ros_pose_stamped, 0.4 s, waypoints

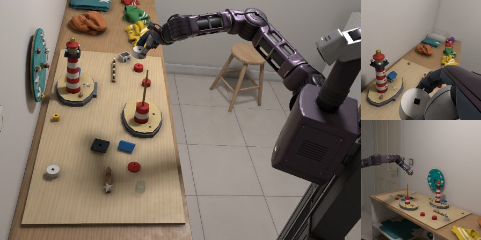R 654 -178 355, 43 25 -87, 50 -86 0, 43, tips 13 10 105, 20 65 105, 5 66 106, -8 35 47, -18 35 43. Base. Camera 242 891 1032, 15 -75 -64, -93 -33 17
pose: {position: {x: 0.6544, y: -0.1777, z: 0.3546}, orientation: {x: -0.933, y: -0.252, z: -0.249, w: 0.066}}
gripper: {position: 0.0427}
thumb: {thumb_x: 0.0130, thumb_y: 0.0101, thumb_z: 0.1048}
index: {index_x: 0.0201, index_y: 0.0652, index_z: 0.1052}
middle: {middle_x: 0.0052, middle_y: 0.0656, middle_z: 0.1055}
ring: {ring_x: -0.0082, ring_y: 0.0355, ring_z: 0.0473}
little: {little_x: -0.0185, little_y: 0.0355, little_z: 0.0429}
base: {forward: 0.0000, left: 0.0000, turn_left: 0.000}

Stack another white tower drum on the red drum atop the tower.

pose: {position: {x: 0.6549, y: -0.1777, z: 0.3543}, orientation: {x: -0.933, y: -0.252, z: -0.248, w: 0.066}}
gripper: {position: 0.0278}
thumb: {thumb_x: 0.0138, thumb_y: 0.0236, thumb_z: 0.1035}
index: {index_x: 0.0190, index_y: 0.0584, index_z: 0.1045}
middle: {middle_x: 0.0051, middle_y: 0.0588, middle_z: 0.1042}
ring: {ring_x: -0.0083, ring_y: 0.0356, ring_z: 0.0471}
little: {little_x: -0.0182, little_y: 0.0355, little_z: 0.0430}
base: {forward: -0.0062, left: 0.0881, turn_left: -0.174}
